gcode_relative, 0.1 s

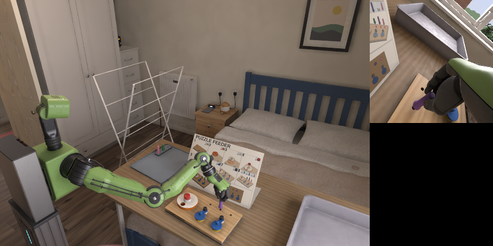R 496 -641 106, -3 -3 -100, 2 -100 3, 8, tips 15 34 124, 24 58 125, 7 57 126, -10 43 56. Base. Camera -373 -1116 995, 70 56 -44, 62 -79 -2

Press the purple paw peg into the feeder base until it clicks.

G91 G1 X-0.2 Y0.0 Z-2.1 A0.0 B-0.1 C-0.3 S0.0
